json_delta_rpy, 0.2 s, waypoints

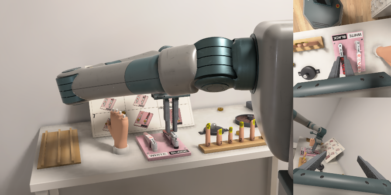R 546 -80 342, 35 94 -7, 87 -29 40, 128. L 433 358 66, 0 0 -100, -33 94 0, 15. Camera -738 311 498, 96 11 -26, 10 -99 -4

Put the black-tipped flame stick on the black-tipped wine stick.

{"right": {"rotation": {"roll": 0.1, "pitch": -0.1, "yaw": 0.0}}, "left": {"position": {"x": -0.4, "y": 0.3, "z": -10.6}, "grip": 0.00}}
